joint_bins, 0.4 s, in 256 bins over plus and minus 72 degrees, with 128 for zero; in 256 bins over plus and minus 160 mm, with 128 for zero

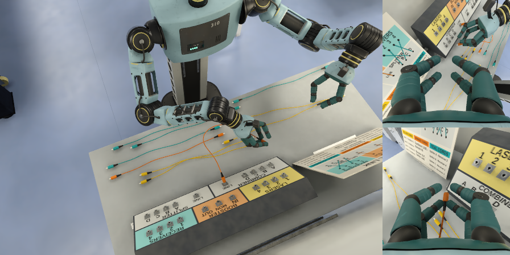R joints 41 17 -44 109 36 -68 106, 542 55 161, 56 60 -57, 69 -72 -9, 14, tips 19 -15 131, 19 15 131, -19 7 129, -19 -13 130. L joints 52 44 -9 100 87 -101 66, 525 240 299, 36 -61 -71, -86 -50 0, 20, tips 19 18 131, 19 -18 131, -19 -17 131, -19 17 131. Torso joints 641. Base. Camera 768 -290 1075, -37 12 -92, 37 93 -3

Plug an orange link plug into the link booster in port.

146 132 138 124 131 91 145 30 128 128 128 128 128 128 128 128 128 128 128 128 128 128 128 128 128 128 128 45 128 128 128 128 128 128 128 128 128 128 128 128 128 128 128 128
